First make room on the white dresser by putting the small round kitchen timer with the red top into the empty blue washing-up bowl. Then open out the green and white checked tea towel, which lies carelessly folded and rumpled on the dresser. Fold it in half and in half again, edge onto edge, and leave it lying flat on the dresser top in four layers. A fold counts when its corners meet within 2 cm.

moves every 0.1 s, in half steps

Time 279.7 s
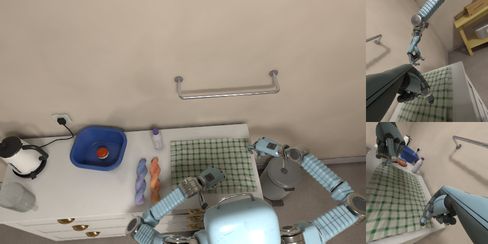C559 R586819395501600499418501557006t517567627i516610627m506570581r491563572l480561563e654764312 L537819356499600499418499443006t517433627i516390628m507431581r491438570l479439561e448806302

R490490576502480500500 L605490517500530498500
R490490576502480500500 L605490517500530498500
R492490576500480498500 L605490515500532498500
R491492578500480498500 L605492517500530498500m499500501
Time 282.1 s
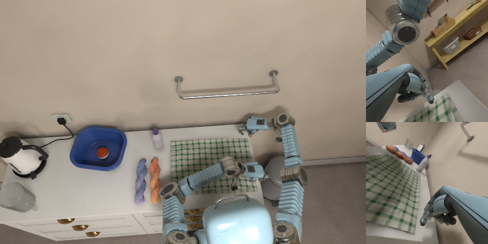C559 R582832429500600499404501528006t517567626i516610627m506569581r491563572l480561563e615786350 L585832363500600499401499489006t517432626i516390627m506430581r491437571l480439562e482809337

R498536500e504556501 L498536498e495538511
R500534498e504558501 L498536498t500501500e495538511
R500524498e504556501 L500528498e497534516
Re502540500 L500512498e497520514
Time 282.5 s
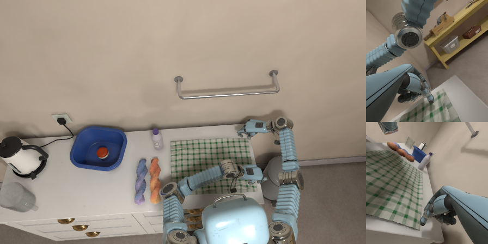C559 R582840429501600499404501528006t517568626i516610627m507569581r491563572l480561563e616799350 L585840363500600499401499489006t518432626i517390627m506430581r491437571l480439562e481817340

Lt499500500e498504508
Lm501501500
hold
hold
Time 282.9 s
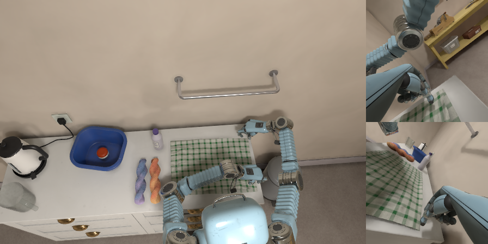C559 R582840429500600499404501528006t517568626i516610627m507569581r491563572l480561563e616801350 L585840363499600499401499489006t517433626i516390627m507431581r491437571l480439562e480817341

R498510498502498502500t500499500m499500500 L498508500502500498500
R499518496 L497518497503500497500
R499526494501496504500 L493526496501500496500
R497528493503496507500 L493528494501500494500
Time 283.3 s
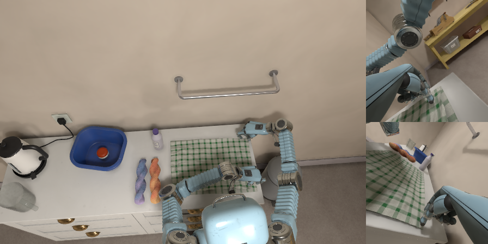C559 R581844428498600500403498526006t517567626i516610627m506569581r491563572l480561563e616802350 L584844363502600500401502489006t517433626i516390627m507431581r491437571l480439562e479820339

R497526493503496507500t499500500 L495526495501500494500
R499520494 L495520497501500496500
R499512496t499501500m501500500 L496512499
hold
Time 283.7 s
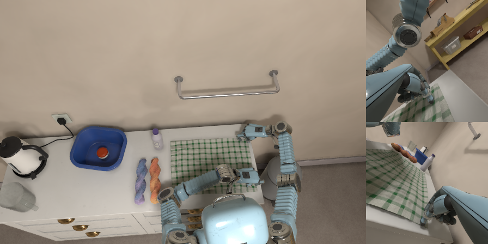C559 R581848427495600501403495524006t517567626i516610627m506569581r491563572l480561563e615804349 L583848362504600501401505489006t517433626i516390627m507431581r491437571l480439562e476823336

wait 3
L500502498
L500504498
L500506500m499500500
L500504500
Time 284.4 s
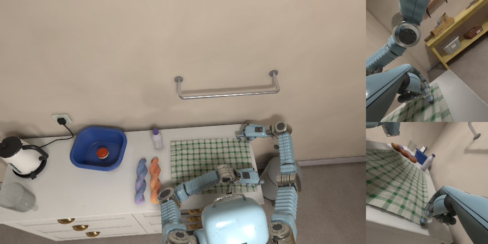C559 R581848427495600501403495524006t517568626i516610627m507569581r491563572l480561563e615804349 L583848362504600501401504489006t517433626i516390627m506431581r491437571l480439562e477823335

L500504500
Rm499500500 L500506500t500498502i500505500m501500500
R500500500t500499500 L498510500t499496500
L498512500t499494499
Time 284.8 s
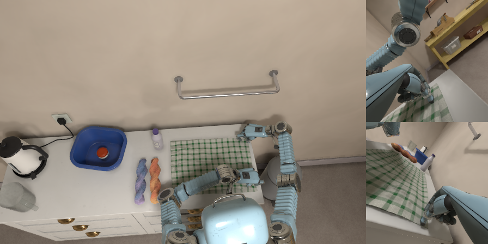C559 R581848427495600501403495524006t517568626i516610627m506569581r491563572l480561563e615804349 L583849362505600501401505489002t517431627i516392627m506431581r491437571l480439562e477823335

L500514500i500505500
hold
Rt500501500 Li500505500
hold
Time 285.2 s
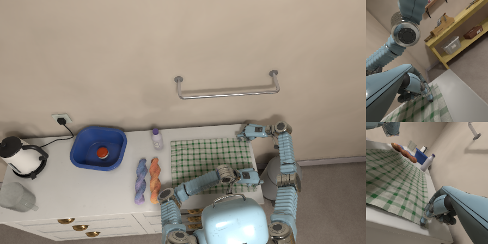C559 R581848427495600501403495524007t517567626i516610627m506569581r491563572l480561563e615804349 L584849362505600501401505489000t517429626i516395627m507431581r491437571l480439562e477823335

Li500505500
Rt499500500m501500500 Lt499502501i501505500
Rt499500500 Lt498506501i501505500
L498512500
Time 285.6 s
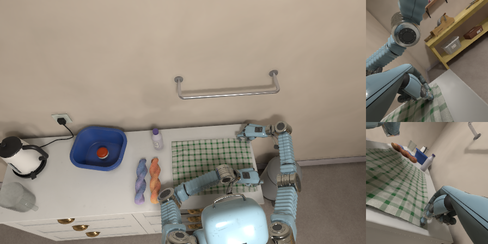C559 R581848427495600501403495524006t517567627i516610627m506569581r491563572l480561563e615804349 L584848362505600501401505489000t518426627i517398627m507432581r491437571l480439562e477823335

L496512499i500505500
Li500505500
L496510499i500505500
Li501505500
R500500500 Li501505500
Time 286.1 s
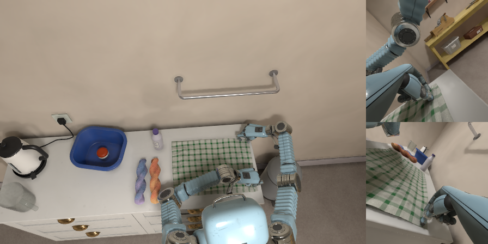C559 R581848427495600501403495524006t517567627i516610627m507569581r491563572l480561563e615804349 L584848362505600501401505489000t517427627i518402628m507431581r491437571l480439562e477823335

L496512499i501505500
Li500505500
Li500505500
Lt499503501i500505500
Lt499494499i500504499
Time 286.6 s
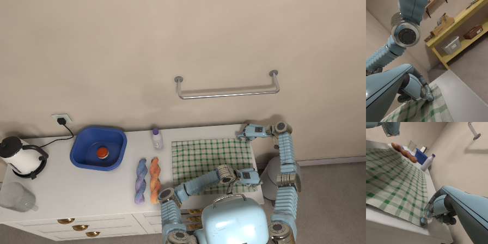C559 R581848427495600501403495524006t517567627i516610627m507569581r491563572l480561563e615804349 L584848362505600501401505489000t517428627i518406628m507431581r491437571l480439562e477823335

Lt500487496i502511495m500501497r499500497l500500497
L496510501t500481493i503518492m500501496r500500496l501500496
Lt501481493i504519492m500501496
L500510500i502517494m501501496r500500496l501500496
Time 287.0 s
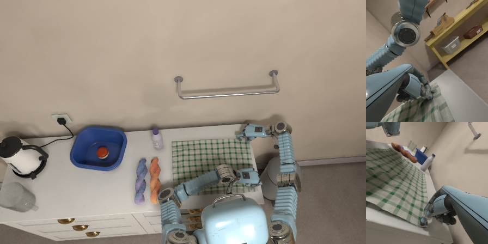C559 R581848427495600501403495524006t517567627i516610627m507569581r491563572l480561563e615804349 L583849362504600501401504489000t517423626i520409626m506430580r491437568l480439559e477823335

R500500500 Lm501501496r499500496
Lr499500496l501500497
Lm500501496r499500496l500500497
Lm500501496r500500496l500500497
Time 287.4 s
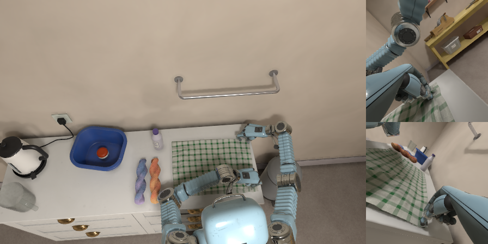C559 R581848427495600501403495524006t517567627i516610627m507569581r491563572l480561563e615804349 L583849362504600501401504489000t517423627i520409626m507429578r491438563l479439555e477823335

Lm500501496r500500496l500500497
Lm500501496r500499497l500499497
hold
Lm501501496r499498499
Lm501501496r499498499
hold
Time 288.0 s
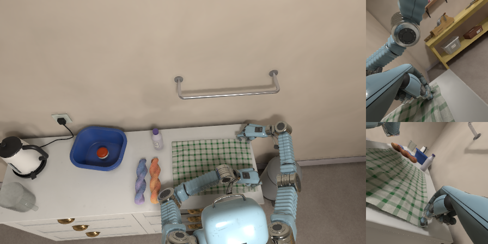C559 R581848427495600501403495524006t517567627i516610627m507569581r491563572l480561563e615804349 L583849362504600501401504489000t517423627i520409626m507428574r490436558l478438551e477823335

Lm500501496
Lr500499499
Lm500501496
hold
R500500500 Lm500501497
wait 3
R500504500 Lm500502498
